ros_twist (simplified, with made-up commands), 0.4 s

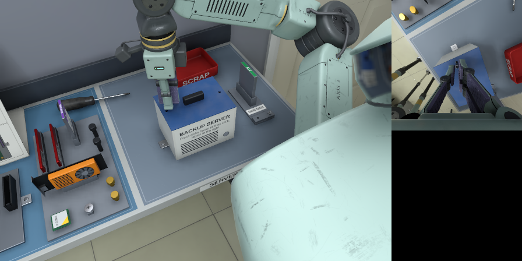R 571 121 149, 0 0 -100, 90 -43 0, 7. Camera 104 249 611, 60 -24 -77, -42 -91 -4

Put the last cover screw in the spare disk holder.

twist: {linear: {x: -0.031, y: -0.156, z: 0.052}, angular: {x: -0.01, y: 0.00, z: -0.65}}
gripper: {position: 0.000}
